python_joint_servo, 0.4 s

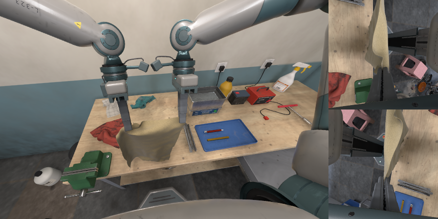R joints 129 29 -118 123 139 -73 -18, 370 -113 1247, -39 0 -92, 92 1 -39, 2. L joints 137 20 -128 122 -32 64 165, 366 86 1247, -38 0 -92, -91 -17 38, 2. Torso joints 857. Base. Head -8 48. Camera 134 -12 1580, 66 -9 -75, -14 -99 0
right.servo_j([2.246, 0.502, -2.060, 2.146, 2.432, -1.267, -0.317])
right.gripper.move(0.002)
left.servo_j([2.387, 0.357, -2.226, 2.136, -0.565, 1.118, 2.875])
left.gripper.move(0.002)
torso.move(0.857)
base.move(0.000, 0.000, 0.000)
head.move(-0.140, 0.839)

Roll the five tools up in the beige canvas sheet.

right.servo_j([2.141, 0.471, -2.116, 2.043, 2.335, -1.246, -0.380])
right.gripper.move(0.000)
left.servo_j([2.283, 0.319, -2.291, 2.052, -0.646, 1.077, 2.841])
left.gripper.move(0.001)
